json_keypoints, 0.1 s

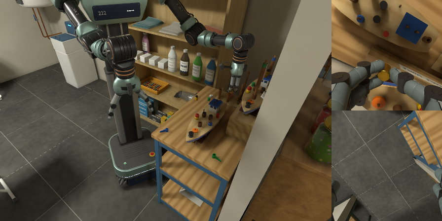R 616 -89 350, 0 0 -100, 0 100 0, 126, tips 0 -75 146, 12 74 147, -12 74 147. L 534 450 269, 0 0 -100, -82 58 0, 5, tips 0 11 145, 12 -11 146, -12 -12 146. Base. Camera 1174 -185 785, -73 30 -62, 39 92 0
{"right": {"points": [616.8, -89.3, 469.5, 616.4, -162.5, 349.6, 616.4, -16.4, 349.4], "thumb": [0.0, -74.9, 145.6], "index": [11.5, 73.7, 146.7], "middle": [-11.5, 73.7, 146.7]}, "left": {"points": [534.2, 449.4, 389.0, 523.8, 456.8, 269.0, 544.4, 442.3, 269.0], "thumb": [0.0, 11.0, 144.7], "index": [11.5, -10.8, 146.2], "middle": [-11.5, -11.7, 145.5]}, "base": [0.0, 0.0, 0.000]}

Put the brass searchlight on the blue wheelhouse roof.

{"right": {"points": [615.1, -87.7, 470.2, 614.7, -160.9, 350.2, 614.7, -14.8, 350.1], "index": [11.5, 73.6, 146.8], "middle": [-11.5, 73.6, 146.8]}, "left": {"points": [515.2, 441.3, 375.0, 509.2, 450.6, 255.1, 526.1, 439.9, 255.0], "thumb": [0.0, 0.8, 140.4], "index": [11.5, -0.9, 142.2], "middle": [-11.5, -3.9, 142.6]}, "base": [0.0, 0.0, 0.001]}
